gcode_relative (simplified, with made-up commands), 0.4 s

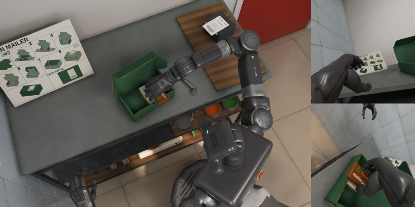R 481 -102 992, 32 -11 -94, 31 95 0, 50, tips 15 13 124, 20 78 125, 4 78 126, -12 74 122, -27 74 109. L 475 360 990, 59 -65 -49, -59 8 -81, 60, tips 15 -10 125, 21 -84 125, 4 -84 125, -12 -85 121, -28 -87 109. Base. Camera 87 348 2191, 28 -31 -91, -79 -61 -4

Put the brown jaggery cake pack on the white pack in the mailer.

T1 G91 G1 X27.4 Y-2.9 Z-8.7 A0.0 B0.0 C0.0 S34.5
T2 G91 G1 X-0.4 Y0.5 Z0.0 A0.0 B0.0 C0.0 S59.4
